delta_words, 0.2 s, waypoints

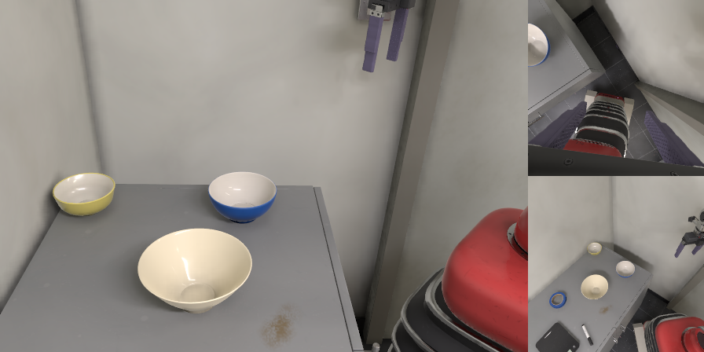R 276 320 1078, -3 100 2, 63 0 78, 104. Camera 626, 2 51 86, 100 -3 0

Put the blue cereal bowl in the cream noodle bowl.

R left 44 down 26 near 27 tipaway 1 ccw 4 tipleft 2 close 18
